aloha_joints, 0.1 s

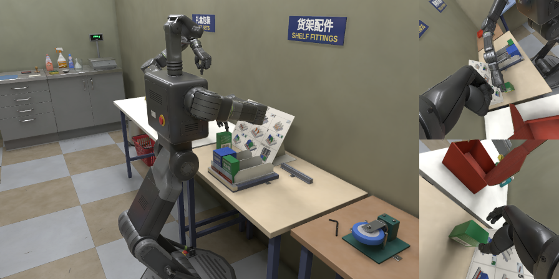R joints 71 -14 -91 68 59 -45 -3, 405 291 142, 24 5 -97, 6 100 7, 61, tips 15 9 125, 24 85 125, 6 85 126, -10 41 66, -21 40 59. L joints 95 80 -61 87 126 -107 -57, 342 428 444, 0 -1 -100, -16 99 -1, 0, tips 21 -44 80, 17 -48 125, 6 -44 74, -10 -40 66, -22 -39 60. Torso joints 374. Base. Camera -544 -1227 786, 45 81 -37, 87 -50 -2
[1.654, 1.389, -1.059, 1.517, 2.205, -1.874, -0.988, 0.00, 0.021, -0.044, 0.080, 0.017, -0.048, 0.125, 0.006, -0.044, 0.074, -0.010, -0.040, 0.066, -0.022, -0.039, 0.060, 1.238, -0.243, -1.586, 1.184, 1.035, -0.778, -0.049, 0.64, 0.015, 0.009, 0.125, 0.024, 0.085, 0.125, 0.006, 0.085, 0.126, -0.010, 0.041, 0.066, -0.021, 0.040, 0.059, 0.374, 0.000, 0.000, 0.000]

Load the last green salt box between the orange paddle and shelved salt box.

[1.654, 1.389, -1.059, 1.517, 2.205, -1.874, -0.988, 0.00, 0.021, -0.044, 0.080, 0.017, -0.047, 0.124, 0.006, -0.044, 0.074, -0.010, -0.040, 0.067, -0.023, -0.039, 0.061, 1.231, -0.243, -1.590, 1.179, 1.032, -0.772, -0.052, 0.64, 0.015, 0.008, 0.125, 0.024, 0.086, 0.125, 0.006, 0.085, 0.126, -0.010, 0.041, 0.066, -0.021, 0.040, 0.059, 0.374, 0.000, 0.000, 0.000]
